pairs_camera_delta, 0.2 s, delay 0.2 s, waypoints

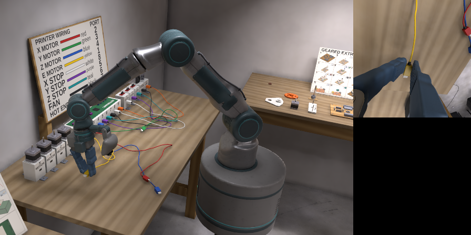R -305 193 1362, 8 92 38, 94 6 -35, 15. Base. Camera 1701, 7 -90 -43

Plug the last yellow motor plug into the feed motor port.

position x=-15 y=-24 z=+29 rotation rx=-1.5 ry=+15.8 rz=+7.1 grip=-15 | base forward=+0 left=+0 turn_left=+0.0
